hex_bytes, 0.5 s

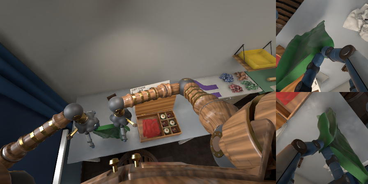R -106 766 252, 0 100 0, -98 0 -18, 0, tips 0 -9 179, 116 0 177, 0 10 179, -116 0 177. L -307 766 215, 0 100 1, -98 0 -18, 0, tips 0 12 179, 115 0 177, 0 -7 179, -115 0 177. Base. Camera 1125, 0 83 56, 100 0 0

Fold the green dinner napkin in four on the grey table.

95A79D803800800800FFF80080080080080080080080080080080080095A7B67F5800800800FF4800800800800800800800800800800800800800800800
